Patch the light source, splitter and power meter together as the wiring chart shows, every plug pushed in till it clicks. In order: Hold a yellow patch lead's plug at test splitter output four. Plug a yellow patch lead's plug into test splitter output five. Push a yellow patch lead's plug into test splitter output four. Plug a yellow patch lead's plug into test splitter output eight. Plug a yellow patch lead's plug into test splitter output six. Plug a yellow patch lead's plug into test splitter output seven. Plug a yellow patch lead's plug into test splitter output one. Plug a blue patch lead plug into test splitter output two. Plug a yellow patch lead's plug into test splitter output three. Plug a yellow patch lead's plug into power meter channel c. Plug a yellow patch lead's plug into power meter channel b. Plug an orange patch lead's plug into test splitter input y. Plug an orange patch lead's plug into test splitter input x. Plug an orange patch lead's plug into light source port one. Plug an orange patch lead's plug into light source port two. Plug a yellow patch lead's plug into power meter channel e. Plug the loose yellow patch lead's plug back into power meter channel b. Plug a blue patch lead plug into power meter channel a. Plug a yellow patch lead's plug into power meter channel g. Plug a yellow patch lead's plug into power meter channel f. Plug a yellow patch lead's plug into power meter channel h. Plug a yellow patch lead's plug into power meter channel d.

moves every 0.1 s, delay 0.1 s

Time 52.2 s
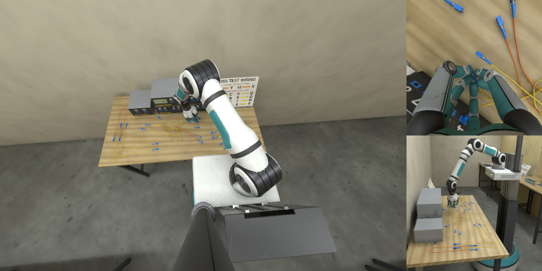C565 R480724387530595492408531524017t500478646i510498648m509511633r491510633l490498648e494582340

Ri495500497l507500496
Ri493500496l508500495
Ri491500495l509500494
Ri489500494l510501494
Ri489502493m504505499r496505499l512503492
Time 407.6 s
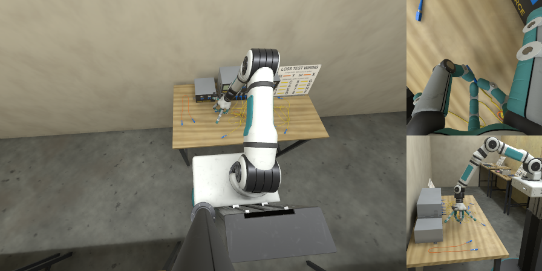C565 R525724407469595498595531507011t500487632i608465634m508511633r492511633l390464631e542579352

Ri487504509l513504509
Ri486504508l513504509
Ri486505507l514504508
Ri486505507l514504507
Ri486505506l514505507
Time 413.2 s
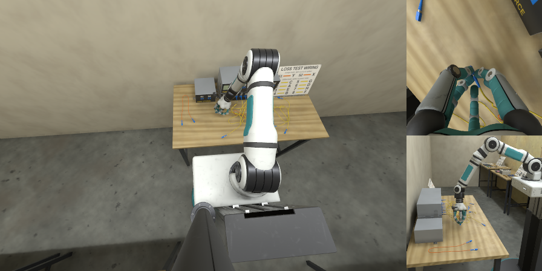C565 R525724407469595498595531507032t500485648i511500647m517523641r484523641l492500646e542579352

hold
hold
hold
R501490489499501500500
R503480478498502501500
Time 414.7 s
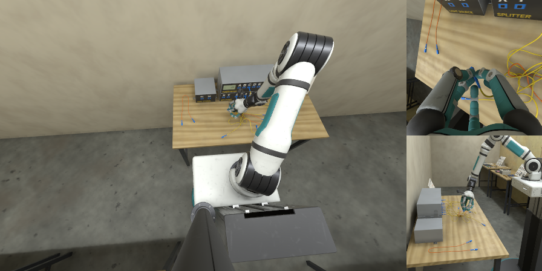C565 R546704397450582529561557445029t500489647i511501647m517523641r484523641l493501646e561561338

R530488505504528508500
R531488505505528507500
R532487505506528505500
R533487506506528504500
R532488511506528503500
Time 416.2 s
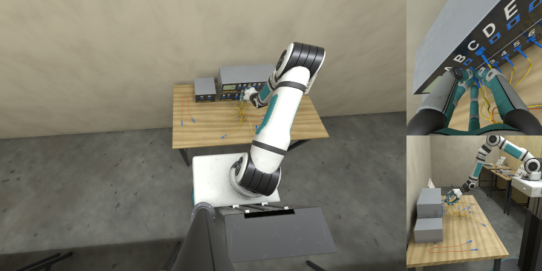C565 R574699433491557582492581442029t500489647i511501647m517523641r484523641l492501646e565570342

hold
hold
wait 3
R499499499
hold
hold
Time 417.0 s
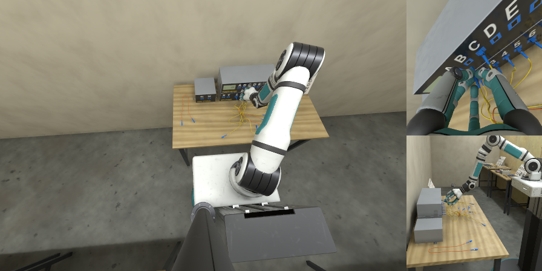C565 R574699434491557582492581442029t500489647i511501647m517523641r484523641l492501646e565570343

hold
R500500505501500500500
R500500510502499499500
R500500509502499499500
R500499505
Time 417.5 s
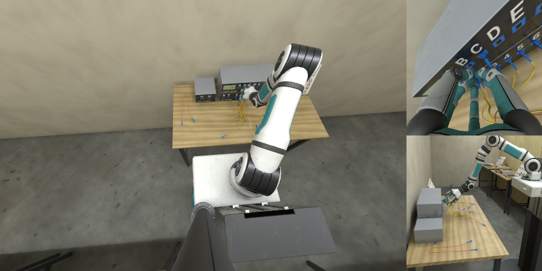C565 R574699437491556583493582444029t500489647i511501647m517523641r484523641l492501646e565572344

R500499503
R499499503501501500500
R499499503507501501500
R499500503514501501500
R500501503517502500500
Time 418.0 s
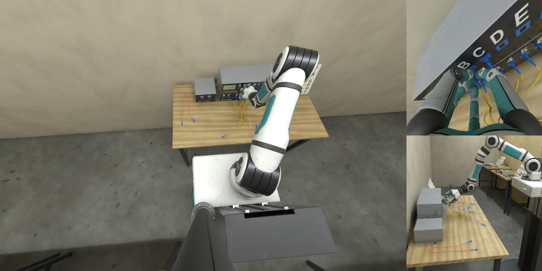C565 R574699439491549586492586450028t500490646i511502646m517523641r484523641l493502646e565574345

R500500503516502500500
R500499503510501500500
hold
R500498502502500500500
hold
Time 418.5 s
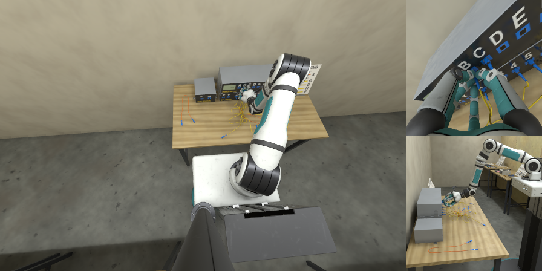C565 R574699439493534594491594466027t500492645i511502646m517523641r484523641l493503645e566582348

hold
Rt500496501m496495501r503495501
Rt500501502
Rt500505501m496495501r503495501
R500497502t500510499m496495501r504495501
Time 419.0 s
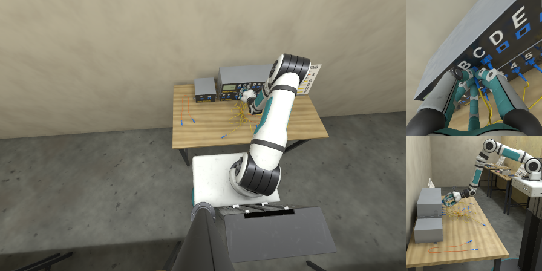C565 R574699439493533594491594466022t500490647i511502646m514519642r486519642l493503645e567582349

Rt500508498m496495501r504495501
Rt500507495m496495500r504495500
Rt500504495m496495500r504495500
hold
hold
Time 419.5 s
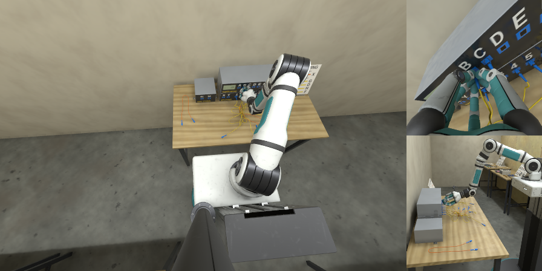C565 R574699440493533594491594466013t500492647i511502646m509515645r490515645l493503645e567582349

Rt500500499m497494500r503494500
Rt500501500
Rm497494500r503494500
Rt500505498i488499494m497494499l510498495
Rt500507496m497494499r503494499l510499495
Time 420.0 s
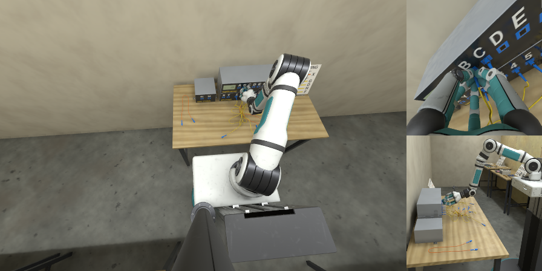C565 R574699439493533594491594466010t500490648i511500647m506512647r492513647l493501646e567582349

R500498503t500509495m498495499r503494499
R499498505
R499498507
R499498509t500501500m498496499r503493498
R499498510t500501499m497492497
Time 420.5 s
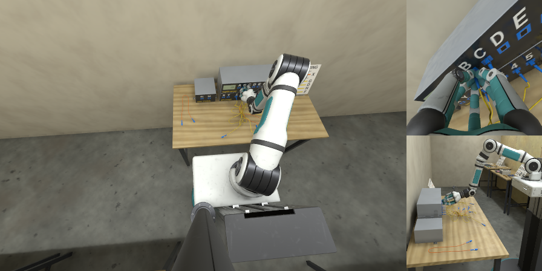C565 R574699440493533594491594466008t500492647i511501646m506511648r492513649l493502645e566583349

Rt500502499m498491497
Rt500503498m497492497
Rt500504498m496490495
Rt500505498m495488493r503494497
R500498505
R500498502
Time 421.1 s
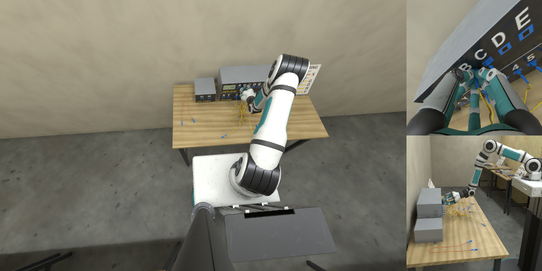C565 R574699441493533594491594466007t500491647i511501646m506509648r492513650l493501646e566583349

R500499500
R500499498500500500500
R500499497
hold
hold
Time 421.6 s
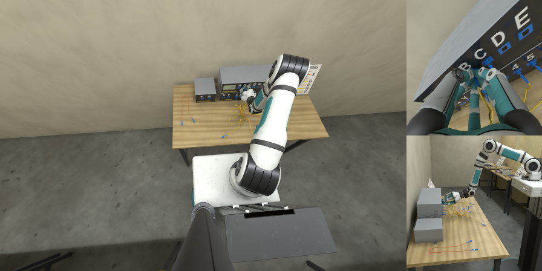C565 R574699440493533594491594466007t500490648i511500647m506508648r492512650l493500646e566583348

hold
Rt500496500i499499499m504505501r497503500l500499499
Rt500491500i506498500r496505501l494498501
Rm504505501l494498501
Rt500491499i506499500m504505500r496505500l494498501
Rt500491499i506498500m504505500r496505500l494498500
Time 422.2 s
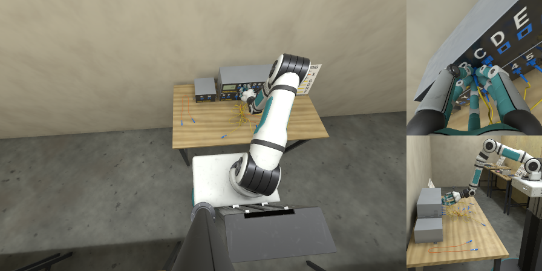C565 R574699440493533594491594466020t500483647i516498647m510513649r489516650l488498647e566582348

Rt500491499i505498500m504505500r496505500l494498500
Ri506498501m504505500r496505500l494498500
Rt500499502i506499502m504505500r496505500
Rt500505503i506500502m504506500r496505499l497499500
Rt500507502m505507500r496505499
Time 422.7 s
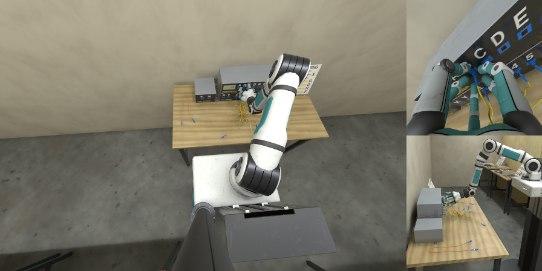C565 R574699440493533594491594466036t500477646i523495647m515520648r483524650l480496647e566582348

Rt500508501i500502501m505508501r496505499
Rt500507501i497503500m505507501r496505499
Rt500503501i494504498r496505499
R501498497t500497500i492504497r498503498
R502491487t500491499i493503496
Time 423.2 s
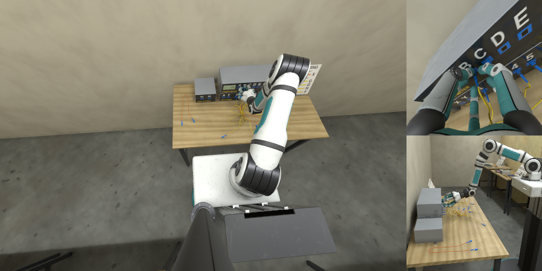C565 R574699440493533594491594466042t500487648i520498647m522529649r478531648l479495647e566582348

R504483475i498499498
R505479470t500497500i503496501m500501499l500499500
R504479470t500501500i505495502m501502498l500498500
R504480471i504496502
R504482473t500502499
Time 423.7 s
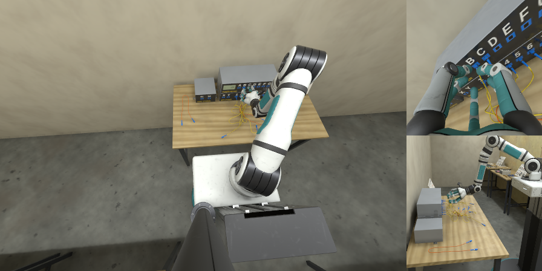C565 R576690427493533594491594466048t500480647i519495646m522530648r477531647l479494647e569573343

R503489483m500501499
Ri501499500m500500499
R499499499
hold
R499499497500499500500t500489500i530490507m502503498r498503498l470490507
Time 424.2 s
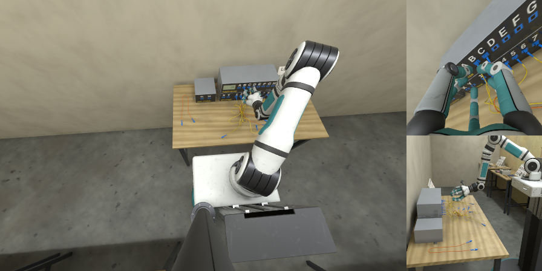C565 R576687421493533594491594466048t500482647i521493647m523531647r477531647l479494647e570567339

R497500487498496499500t500480494i589471485m500500494r500500494l411471485
R493501476496492498500t500486490i586472480m498497490r502497490l414472480
R490502469496484495500t500497487m495494488r505494488
R488504466496477492500t500505492m495493492r505492492
R487505468496473490500t500508496m494492496r506492496
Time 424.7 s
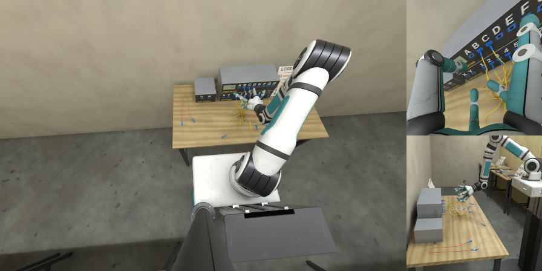C565 R572688411479539590503592461050t500467635i609464632m519527635r481527635l391465632e573564335

R484505472497472490500m494491499r506491499
R481505478499472490500m497496500r503496500
R479506482500471489500t500503500m497496500r503496500
R478506485501471489500t500503500m498497500r502497500
R479506488502472489500t500504500
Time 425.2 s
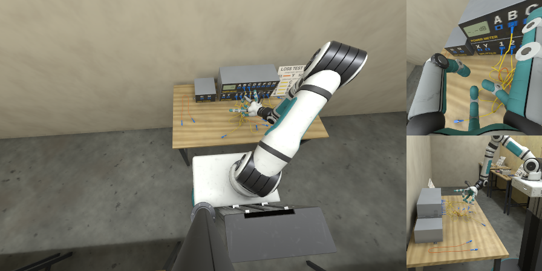C565 R561691398446549568540586470031t500475633i613463629m513518633r487518633l387464630e579563330

R480505489502472489500t500502499m500499499r501499499
R480504490502472489500t500504498i499500501m498498498r502498498l501500501
R481504490503473489500t500501500i500500499m499500500r501500500l500500499
R481505491503473489500t500501500m499500500r500499500
R481504491503472489500t500502499i498501501m499498499r501498499l501500501
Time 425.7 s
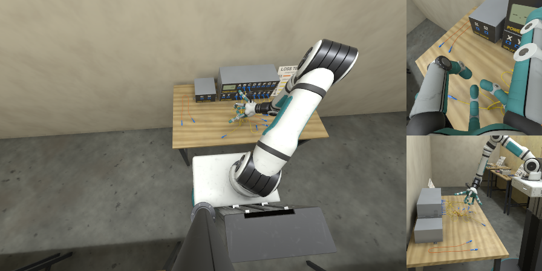C565 R550695391430560538565576502024t500479632i612464630m511516632r489516632l389464631e575563333

R481504491504472489500t500501501i504499496m500500501r500500501l496499496
R482504492504473489500t500500501i504499496r500501501l496499496
R482503492503473490500i504499496m501501501
R482503492503473490500i504499496l497499497
R482504492504472490500i504499496
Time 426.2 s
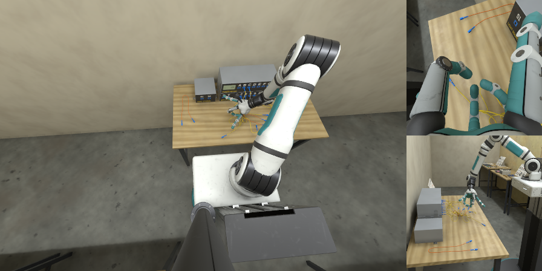C565 R540698386432573505568560542024t500480633i609465633m511516633r489516633l390464632e566562337

R483503492504472490500i504498496
R483503491503473490500
R483504491503473491500
R483504491503472491500
R483503492503472491500i503499497
